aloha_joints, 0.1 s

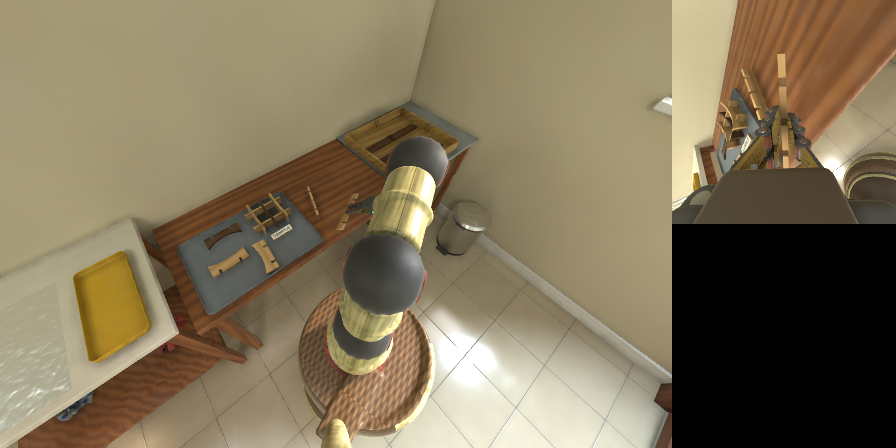R joints 78 6 71 77 78 46 -71, 331 -466 98, 72 -2 -69, -66 -28 -69, 9. Torso joints 232. Base. Camera 12 127 963, 32 -47 -82, -83 -56 0
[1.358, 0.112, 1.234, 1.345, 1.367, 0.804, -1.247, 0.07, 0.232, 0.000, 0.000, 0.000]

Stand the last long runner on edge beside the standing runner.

[1.222, 0.197, 1.027, 1.339, 1.012, 0.674, -0.972, 0.00, 0.232, 0.000, 0.000, 0.000]
